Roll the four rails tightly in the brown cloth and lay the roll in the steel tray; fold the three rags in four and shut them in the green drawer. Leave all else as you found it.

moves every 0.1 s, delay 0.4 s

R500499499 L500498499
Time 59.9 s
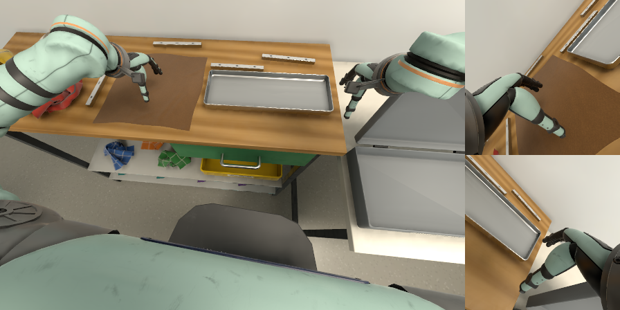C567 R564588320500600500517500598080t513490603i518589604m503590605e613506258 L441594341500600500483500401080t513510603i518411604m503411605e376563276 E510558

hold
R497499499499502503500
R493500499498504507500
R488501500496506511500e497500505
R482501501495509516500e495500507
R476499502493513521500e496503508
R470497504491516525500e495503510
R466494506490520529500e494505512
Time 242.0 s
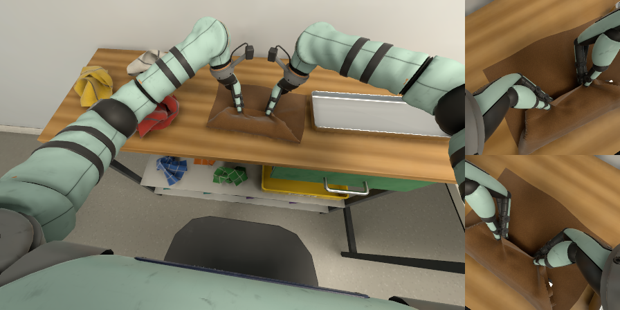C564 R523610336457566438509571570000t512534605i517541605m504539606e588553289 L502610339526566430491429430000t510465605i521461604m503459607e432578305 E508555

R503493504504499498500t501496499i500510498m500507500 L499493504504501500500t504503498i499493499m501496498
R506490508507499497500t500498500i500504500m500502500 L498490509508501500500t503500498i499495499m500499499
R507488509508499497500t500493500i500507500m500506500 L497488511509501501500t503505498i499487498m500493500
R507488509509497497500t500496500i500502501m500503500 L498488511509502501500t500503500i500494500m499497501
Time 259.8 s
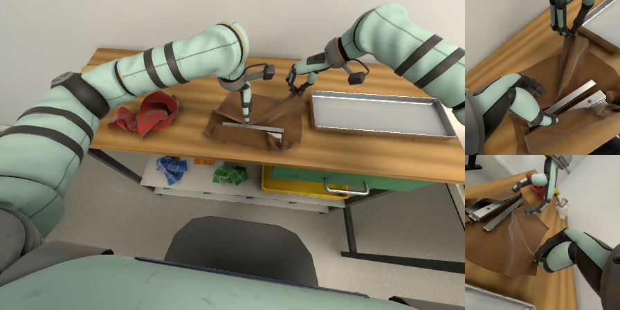C564 R542598345497600501406497534000t513535602i517546604m503545603e605557277 L506599328517589458488460409047t513491605i518431605m503431605e424565309 E508555

L497500510507517499500e498512495
L497500510508517499500i500501500
L497500509508517499500
L497499509508517499500t500499500
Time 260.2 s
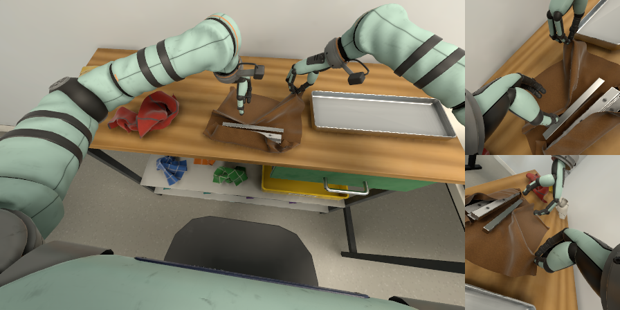C564 R542598345497600500406497534000t513535602i517546604m503545603e605557277 L504598333510594467469471410047t513491605i518431605m503431605e422566308 E508555

L496500510507517499500t500497499i500502500m500502499
L496500510507517499500t500500499i500501500m500501500
L497500509508518499500t500500499
L497500509508518499500t500501500
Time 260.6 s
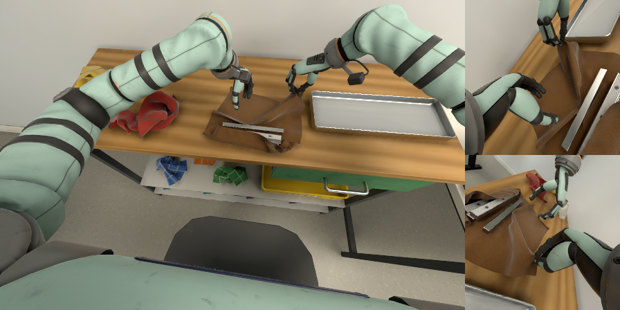C564 R542598345497600500406497534000t513535602i517546604m503545603e605557277 L503599338503597476445481418046t513491605i518431605m503431605e421571306 E508555

L496499509507517498500
L496499510507517498500t500499500
L496500510508517499500t500499500
L496501509508517499500
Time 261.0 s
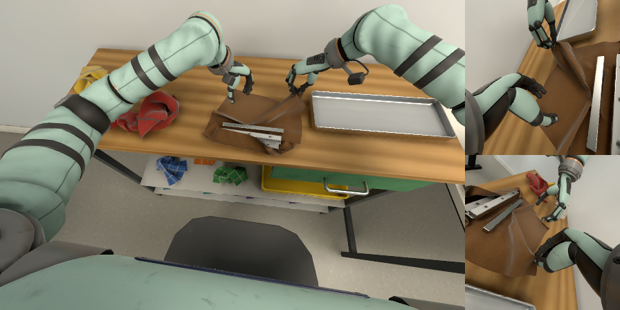C564 R542598345497600501406497534000t513535602i517546604m503545603e605557277 L502600344500599488423492437044t513490604i518432605m503432605e419574304 E508555

L498503508505516499500
L499505507502515499500
L500507506501514499500
L500508506500514499500
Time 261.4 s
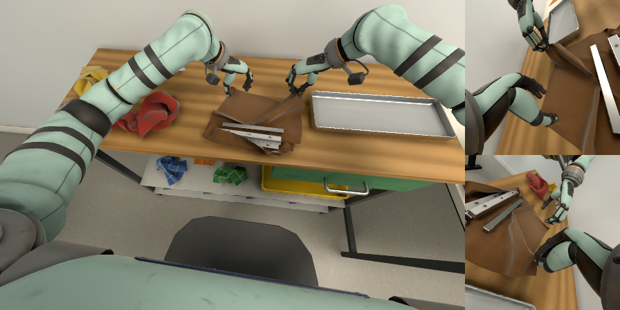C564 R542598345497600501406497534000t513535602i517546604m503545603e605557277 L500600349500600497410499456044t513489604i518432605m503432605e419575303 E508555

L500508506500514500500
L500507506501514500500
L500507506501514499500
L499508506500513499500
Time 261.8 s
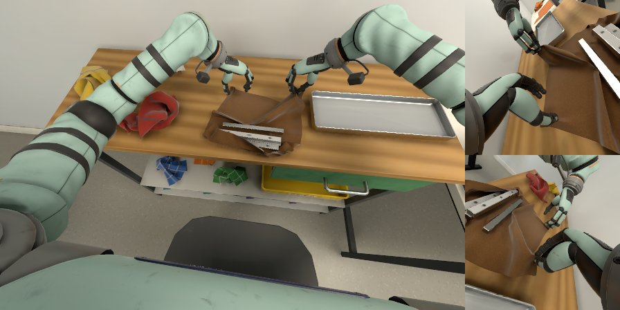C564 R542598345497600501406497534000t513535602i517546604m503545603e605557277 L500604352502600500403502478044t513489604i518432605m503432605e421577303 E508555

L500506504500508499500
L500504501
L499503499
L499503499501500501500
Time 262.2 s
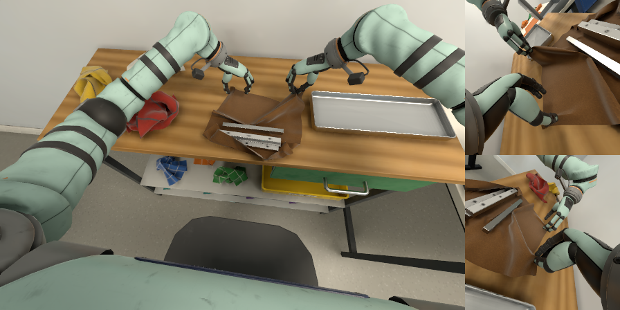C564 R542598345497600501406497534000t513535602i517546604m503545603e605557277 L500608356503600500400503502044t513489604i518432605m503432605e428576305 E508555

hold
hold
L500499499
hold
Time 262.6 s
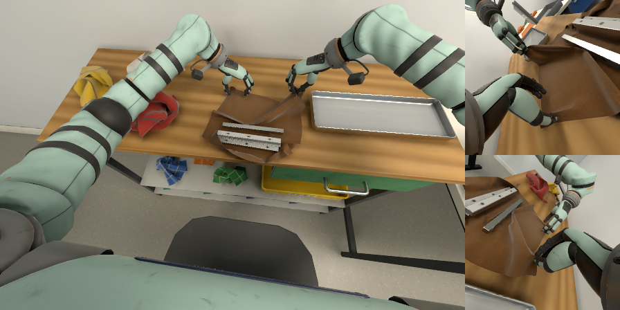C564 R542598345497600501406497534000t513535602i517546604m503545603e605557277 L500611356503600500400503504044t513489604i518432605m503432605e429577305 E508555

hold
hold
hold
hold
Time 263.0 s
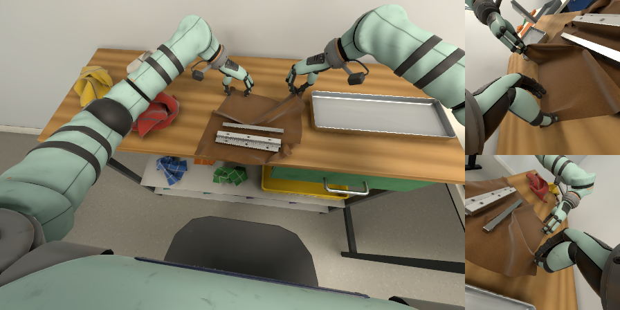C564 R542598345497600500406497534000t513535602i517546604m503545603e605557277 L500611356502600500400502504044t513489604i518432605m503432605e429577305 E508555

hold
hold
hold
hold
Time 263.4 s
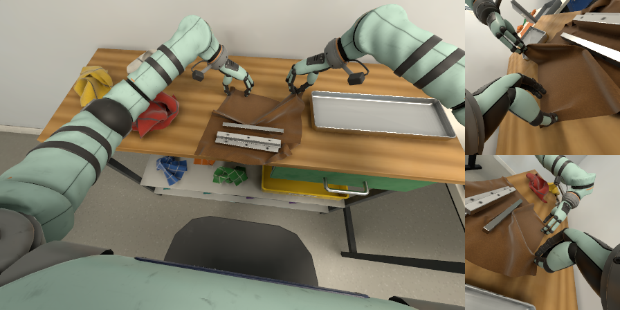C564 R542598345497600501406497534000t513535602i517546604m503545603e605557277 L500611356502600500400502504044t513489604i518432605m503432605e429577305 E508555

hold
hold
hold
hold
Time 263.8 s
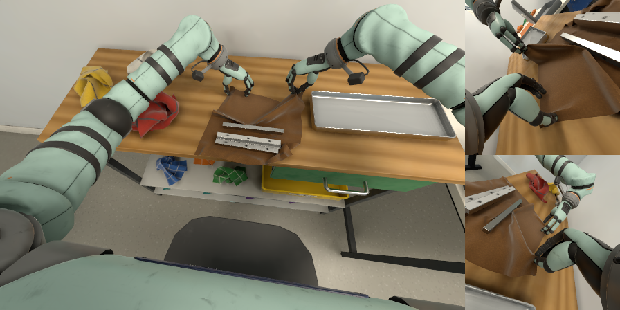C564 R542598345497600501406497534000t513535602i517546604m503545603e605557277 L500611356502600500400502504044t513489604i518432605m503432605e429577305 E508555

hold
hold
hold
hold
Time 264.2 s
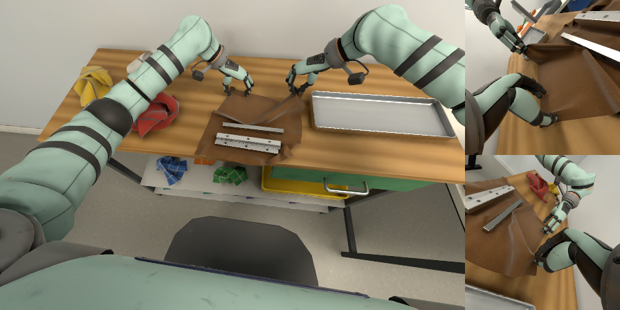C564 R542598345497600501406497534000t513535602i517546604m503545603e605557277 L500611356502600500400502504044t513489604i518432605m503432605e429577305 E508555

hold
hold
hold
hold
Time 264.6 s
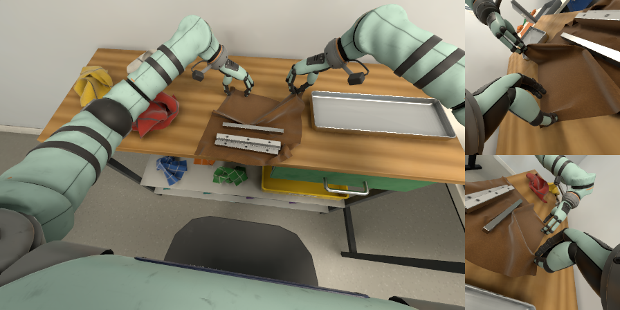C564 R542598345497600501406497534000t513535602i517546604m503545603e605557277 L500611356502600500400502504044t513489604i518432605m503432605e429577305 E508555

hold
hold
hold
hold
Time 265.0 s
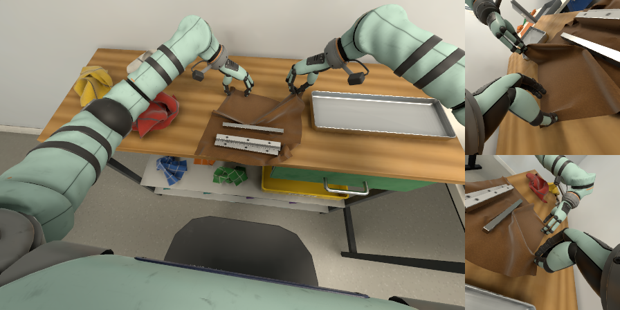C564 R542598345497600501406497534000t513535602i517546604m503545603e605557277 L500611356502600500400502504044t513489604i518432605m503432605e429577305 E508555

hold
hold
hold
hold
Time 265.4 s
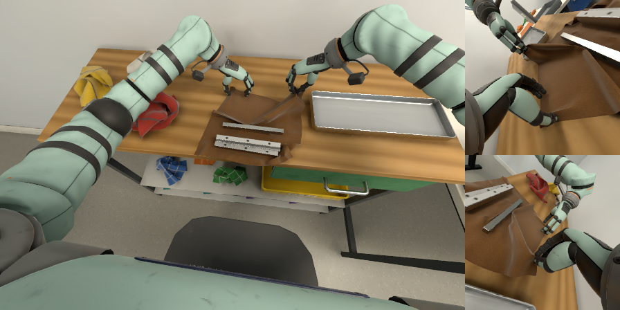C564 R542598345497600501406497534000t513535602i517546604m503545603e605557277 L500611356502600500400502504044t513489604i518432605m503432605e429577305 E508555

hold
hold
hold
hold
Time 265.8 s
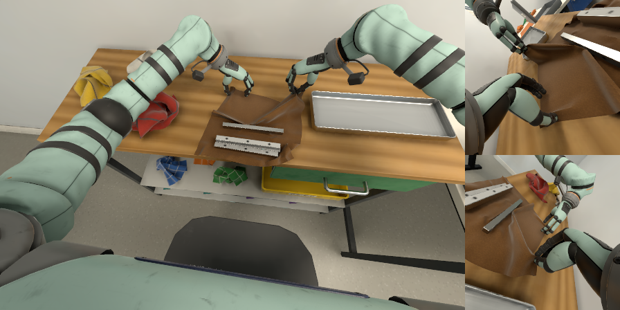C564 R542598345497600501406497534000t513535602i517546604m503545603e605557277 L500611356502600500400502504044t513489604i518432605m503432605e429577305 E508555

hold
hold
L501499496
L503499493
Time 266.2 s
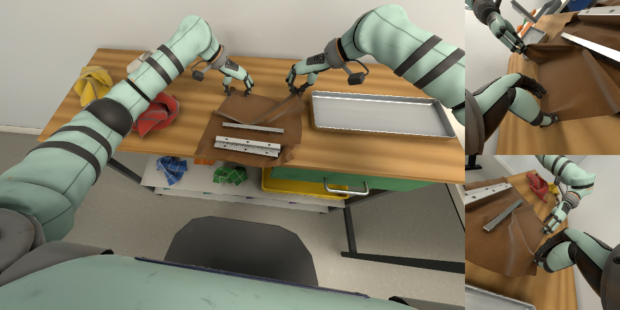C564 R542598345497600501406497534000t513535602i517546604m503545603e605557277 L500611356502600500400502504044t513489604i518432605m503432605e429577305 E508555

L502501494
L500503497
L500502499
hold
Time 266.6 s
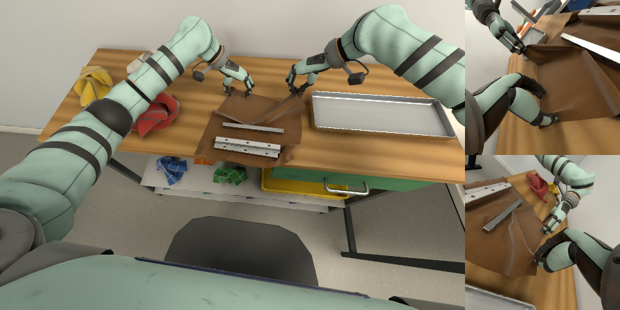C564 R542598345497600500406497534000t513535602i517546604m503545603e605557277 L501611356502600500400502504044t513489604i518432605m503432605e429577305 E508555

hold
Lt500498500i500502500m500502500
Lt500495500i500503500
Lt500490499i500506499m500503499
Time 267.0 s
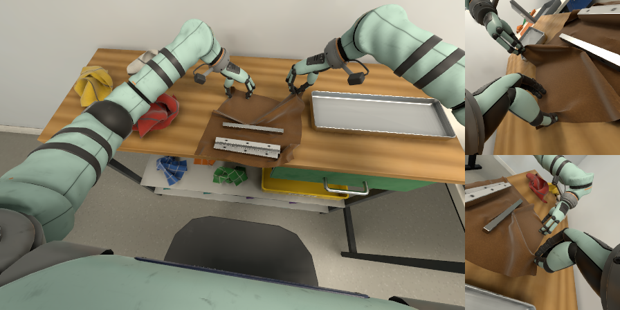C564 R542598345497600501406497534000t513535602i517546604m503545603e605557278 L501612355502600500400502504044t513489604i518432605m503432605e429578305 E508555

Lt501485498i500509499m500505499
Lt501486498i500508499m500505499
Lt500504501i500498501m500501501
Lt499507502i500497501m500501501
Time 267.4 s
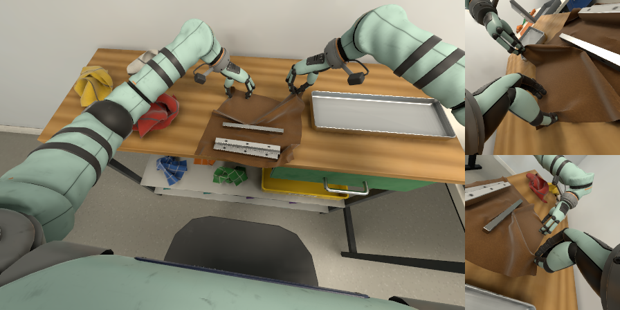C564 R542598345497600501406497534000t513535602i517546604m503545603e605557278 L501612355502600500400502504041t513488604i518435605m503434605e429578305 E508555

Lt499509502
Lt500503501i500502500m500503500
Lt500498500m500501500
Lt501492499i500506499m500503499
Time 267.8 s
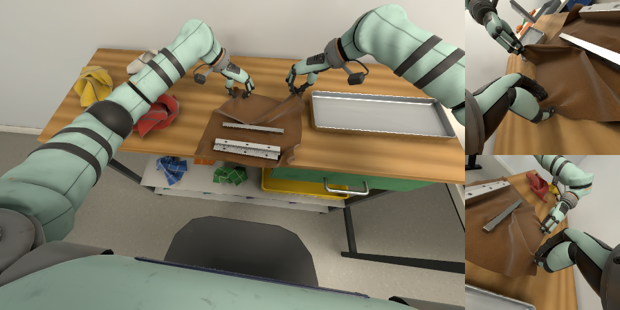C564 R542598345497600500406497534000t513535602i517546604m503545603e605557277 L501612355502600500400502504026t513478603i518440605m503438605e429578304 E508555

Lt500499500i500501500m500502500
Lt500498500i500501500
Lt500495499i500503500m500503500
Lt501489498i500507499m500504499
Lt501488497i500508498m500504498
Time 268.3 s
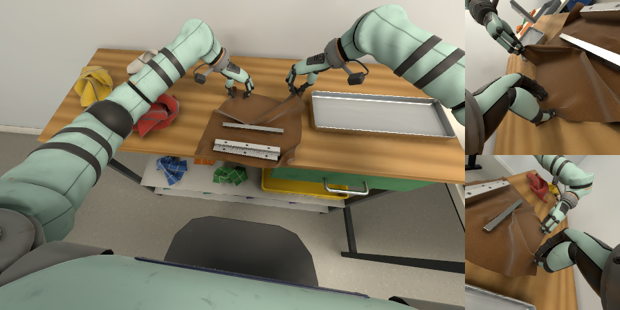C564 R542598345497600501406497534000t513535602i517546604m503545603e605557278 L501612355502600500400502504026t513479604i518441605m503440605e429578305 E508555

Li500506498m500504499
Lt500495499i500504499m500504500
hold
Lt500498500i500503500
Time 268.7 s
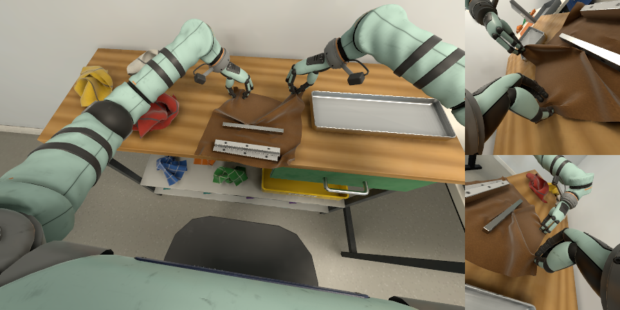C564 R542598345497600501406497534000t513535602i517546604m503545603e605557277 L501612355502600500400502504013t513471603i518447604m503444605e429578304 E508555

Lt500497500m500502500
Lt500496499i500503499m500503499
Li499504499
Lm500503499
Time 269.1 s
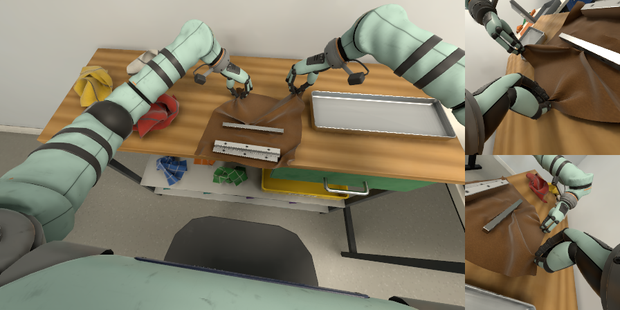C564 R542598345497600501406497534000t513535602i517546604m503545603e605557277 L501612355502600500400502504002t514465601i518452603m503448604e429578304 E508555

Lt500496499m500502500
hold
Lt501495498i500505499m500502500
hold
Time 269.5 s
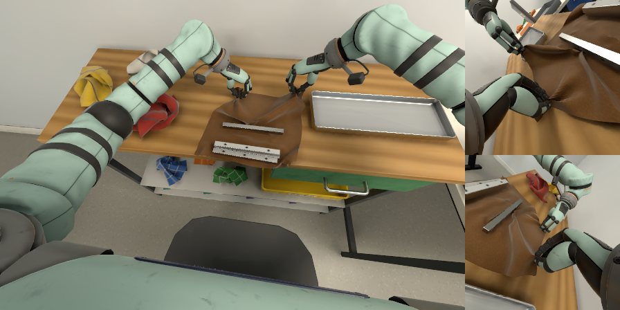C564 R542598345497600501406497534000t513535602i517546604m503545603e605557277 L501612355502600500400502504000t514464602i517452604m503451603e429578304 E508555

Lt501494498
Li500506498m500502499
R499501500 L498496500
R499504501 L497492501
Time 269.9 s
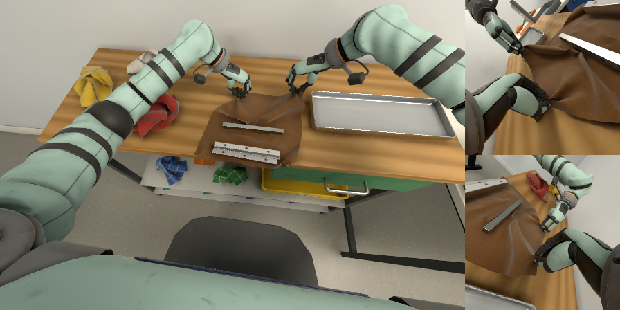C564 R542598345497600501406497534000t513535602i517546604m503545603e605557277 L501612355502600500400502504000t513464602i517452604m503452604e429578304 E508555

R499505501 L496490501
R499506501 L496489501
R497506505501499499500 L495490503
R495505510 L493494507
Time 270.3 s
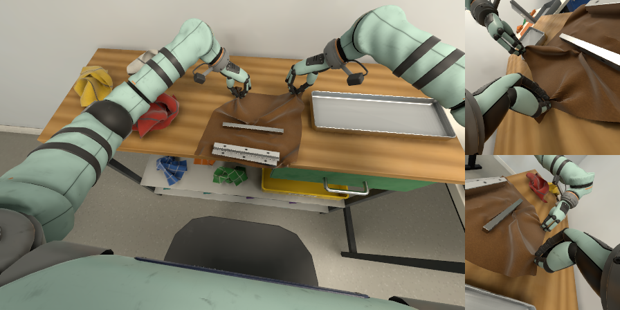C564 R542599345497600500406497534000t513535602i517546604m503545603e605558278 L501611355502600500400502504000t514465602i517453604m503453604e429578305 E508555

R494504512500500500500 L491497509
R493504513 L491498509
R493504513 L491497509
R494504513 L491497508
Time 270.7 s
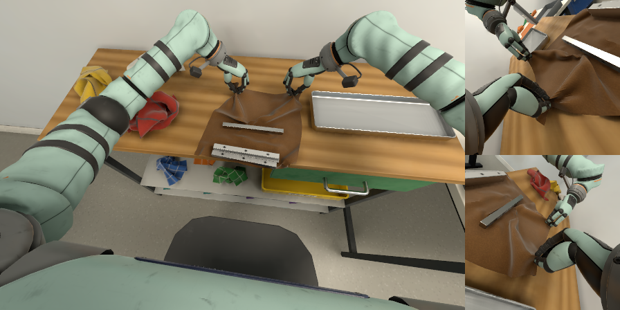C564 R542602347498600501406498533000t513535602i517546604m503545603e603559279 L499608357502600500400502504000t514465602i517453604m503453604e428576305 E508555

R494503513 L491497508
R493503513 L491497509
R495502511 L494498508
R499501508 L498498507
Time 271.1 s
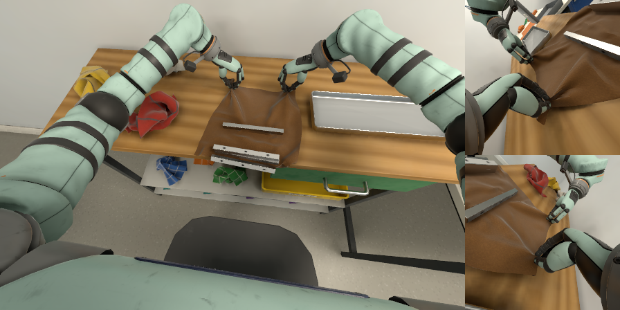C564 R539605354497600500406497533000t513535602i517546604m503545603e595561284 L495607362503600500400503504000t514465602i517453604m503453604e429574306 E508555

R501499507 L501498507
R501498507 L501498507
R500499506 L501498507
R500499506 L501498507
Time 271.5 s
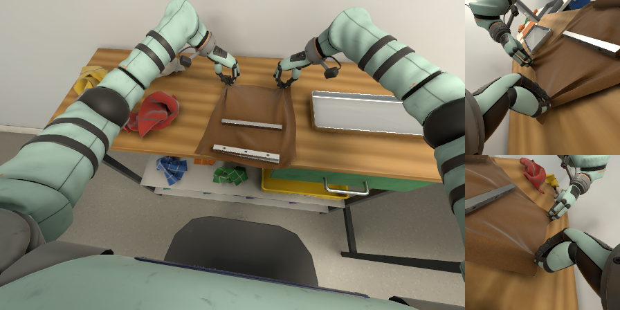C564 R537607360497600500406497533000t513535602i517546604m503545603e589562287 L492607366503600500400503504000t514465602i517453604m503453604e431571308 E508555

R501499507 L500498507
R501499507 L500498506
R501498504 L501498504
hold
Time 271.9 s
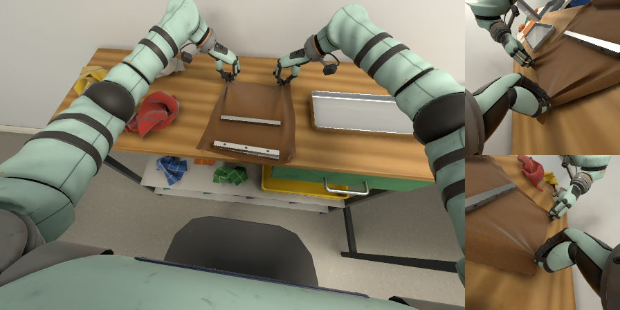C564 R537607363497600501406497533000t513535602i517546604m503545603e586561288 L493607369503600500400503504000t514465602i517453604m503453604e434570309 E508555

hold
hold
hold
hold
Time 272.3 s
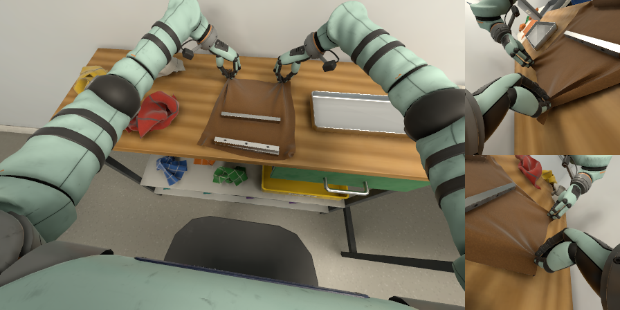C564 R538607366497600501406497533000t513535602i517546604m503545603e582561290 L493607372503600500400503504000t514465602i517453604m503453604e438567310 E508555

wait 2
R501498503500506500500 L499499501500494500500
R501499508500511500500 L500499505500489500500
R500499510500513500500 L500499506500487499500
R500499511501513500500 L500499507500487499500
R501499510501513500500 L500499507500487500500
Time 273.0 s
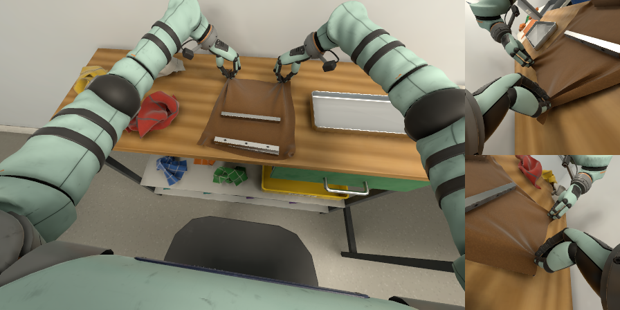C564 R538607366498600501406497534000t513535602i517546604m503545603e582561290 L493607372502600500400502503000t514465602i517453604m503453604e438567310 E508555

R502499510501513500500 L501499506501487500500
R501499510501513500500 L500499506501487500500
R501500509500512500500 L500500506500488500500
R500505505500508500500 L500505503500492500500
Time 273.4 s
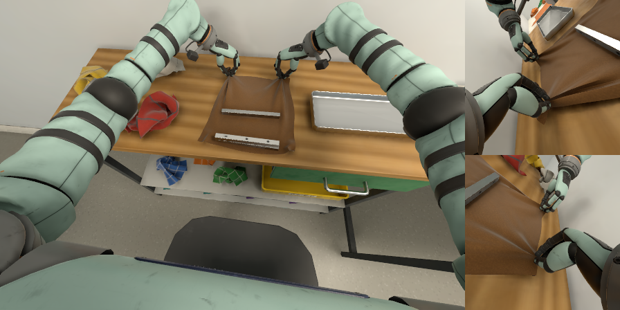C564 R538608372498600501416497554000t513535602i517546604m503545603e581560291 L493608376503600500402503481000t514465602i517453604m503453603e436568309 E508555

R499509501 L500509500
R500506499 L500506498
hold
hold
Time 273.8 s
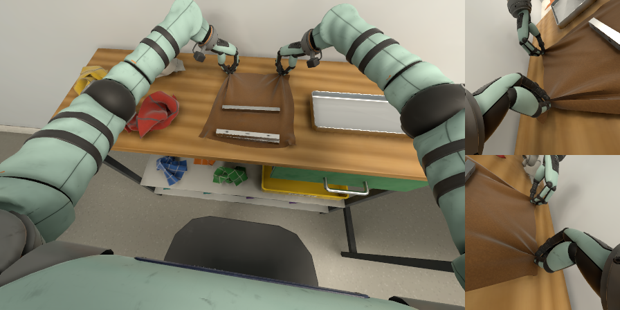C564 R539608376498600502425497566000t513535602i517546604m503545603e580559291 L494608379502600501406503466000t513465602i517453604m503453603e435569309 E508555

hold
hold
hold
hold
hold
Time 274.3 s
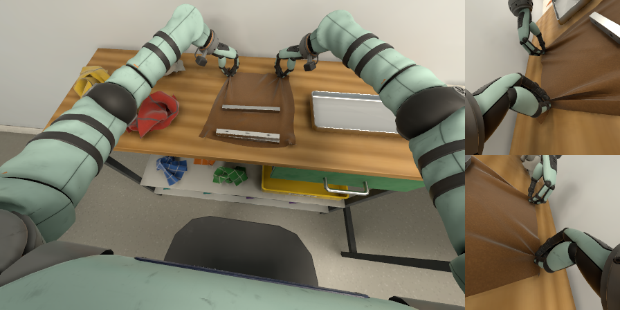C564 R539611376498600502426497567000t513535602i517546604m503545603e579561291 L494611379502600501407503464000t513465602i517453604m503453603e435570308 E508555

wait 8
R501498498 L499498499
R503498498t501505498i500496498m501500500 L497497499t500496499i500504499m500500501
R503498498t500497501i501502500m500505501 L497497498t500503501i500498500m500497501
R503498498t500493502i501505501m500506502 L497498498t499508502i500495501m500495501
R503498497t500486502i500511501m500511501 L497499499t499515502i500488501m500490501
R502498497t500492502i500505501m500504501 L497499499t500508501i500496501m500497501
R502499498t500491500i500507500m500507500 L497498499t500509500i500494500m500494500
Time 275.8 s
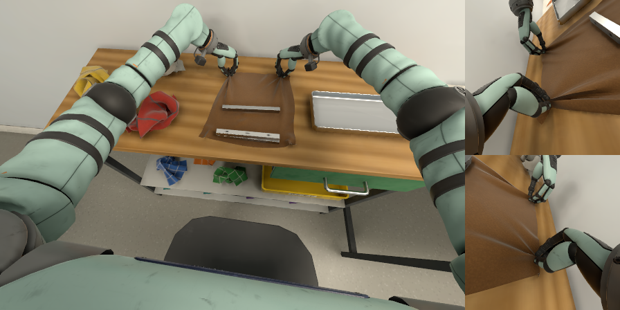C564 R539611376498600502426497567000t513535602i517546604m504546604e579561291 L493611379502600501407503464000t513465603i518453604m503452604e434570308 E508555

R502497497t500498500i500502500m500501500 L497496498t500502500i500499500m500499500
R502488495t500493500i500507500m500507500 L498488496t500507500i500493500m500493500
R501478494t500498500i500502500m500502500e507488500 L500479494t500502500i500498500m500498500
R501474494t500493500i500506500m500506500e507485501 L501474493t500507500i500493500m500493500
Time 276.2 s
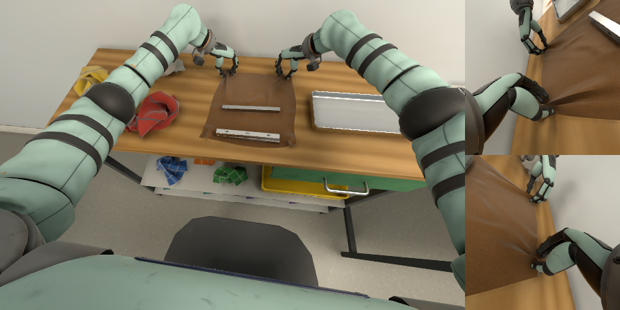C564 R540611376498600502426497567017t513524605i518554605m504554605e580561291 L492611379502600501407503464018t513476604i518445605m503445605e434570308 E508555

R502475492500501500500t500493500i500507500m500506500 L501475492500499500500t500507500i500494500m500494500
R504481487500506500500t500494500i500506500 L503484483500494500500t500506500
R507488482499511500500 L506493473499488500500
R510491478499513500500 L507497468499485500500
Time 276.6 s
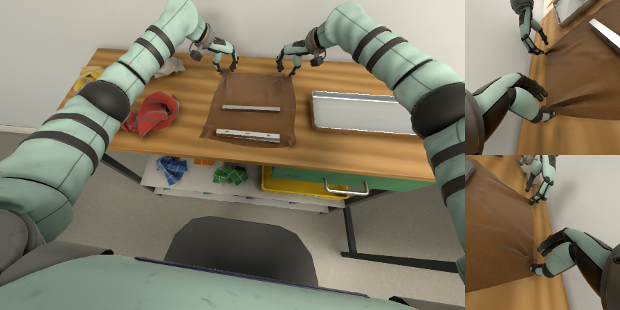C564 R541605375498600502426497567027t513520605i518559605m504559605e583558290 L491605378502600501407503464027t513481604i518441605m503441605e431569308 E508555

R510491477499514500500 L508497467499484500500
R509492478499514500500 L508498468499484500500
R509492479499513500500 L508498469499485500500
R509492479499513500500 L508499468499485500500
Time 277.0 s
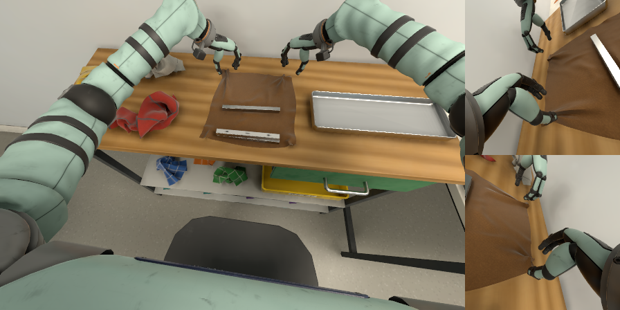C564 R544598369499600502435498576039t512514605i518565605m504565605e593553287 L493600370502600501412502453039t512487604i518435605m503435605e424570307 E508555

R509492478499514500500 L507498468499484500500
R509491478499514500500 L507497468499484500500e501506498
R510491479500514500500 L508498469499485500500
R510492479499514500500 L508498469499485500500
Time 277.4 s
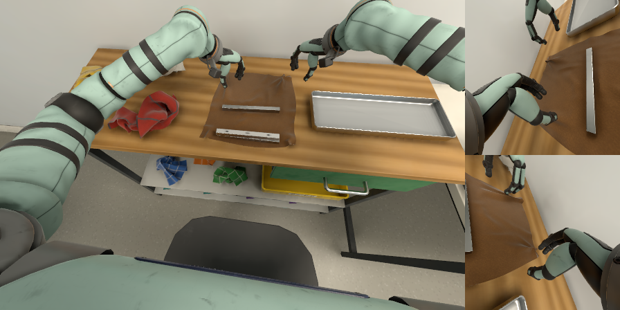C564 R548595359499600502454498589039t512513605i518565605m504565605e605546279 L497599354501600502428502431040t512487604i518435605m503435605e416572304 E508555

R509492479499514500500 L508498469500484500500
R509492479499513500500 L508498468499484500500
R509492479499513500500 L508497468499485500500
R508492479499514500500 L508497469499485501500
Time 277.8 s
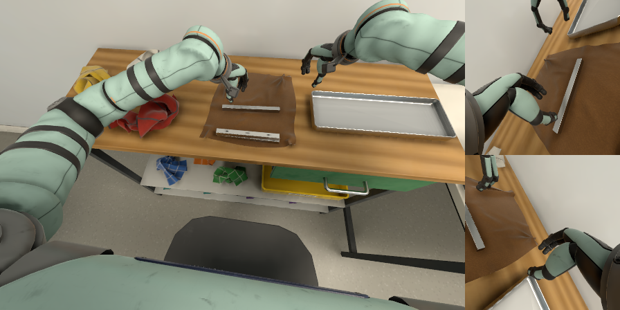C564 R552592351499600502472498596039t512513605i518565605m504565605e610543275 L500599342501600501444501417040t512487604i518435605m503435605e416574303 E508555

R509491479499514499500 L508498469499484501500
R509491479499514499500 L507498468499484501500
R508492480499513500500 L507498470499485501500
R504495488499508500500 L504498481499491501500
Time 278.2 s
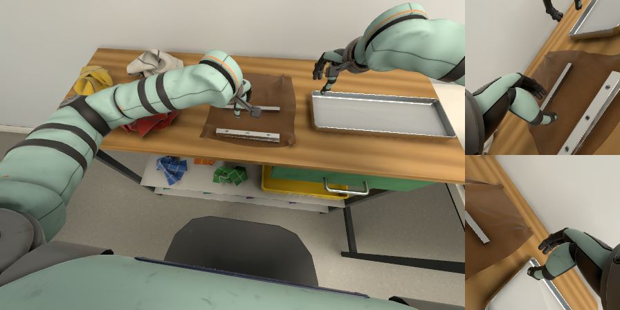C564 R557589340499600501495499600039t512513605i518565605m504565605e615537268 L504599327501600501468501405040t512487604i518435605m503435605e423574305 E508555

R501497496
hold
hold
hold
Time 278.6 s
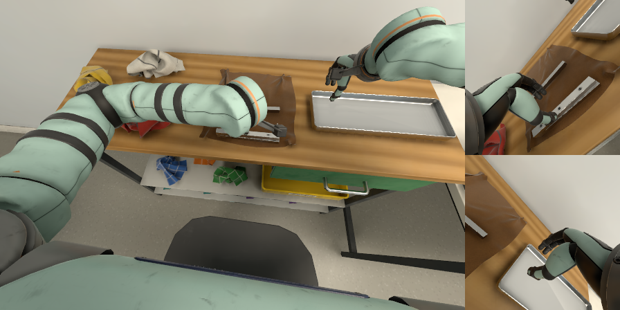C564 R560586333500600501512499599039t512513605i518565605m504565605e617534265 L506598316500600501486501401040t512487604i518435605m503435605e430570309 E508555

hold
L484503500t500499500i500501500m500501500
L469509503500500499500e466517488
L463511504t501495500i500503500m500502500e461519483
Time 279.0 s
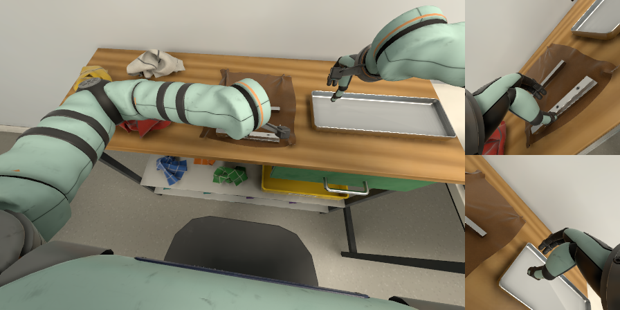C564 R560586333500600500513500599039t512513605i518565605m504565605e617534265 L506598316500600500487500401040t512487604i518435605m503435605e432568309 E508555

L464511503t500499500i500501500e463514483
L478511501e477510487
L493511500t500501500e493510492
L500510499
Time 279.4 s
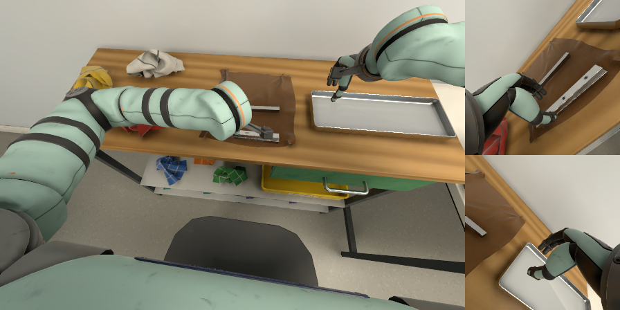C564 R560586333500600500513500599039t512513605i518565605m504565605e617533265 L498601317501600500487500401038t513486604i518435605m503435605e424571307 E508555

L501509499
L500505499
hold
hold
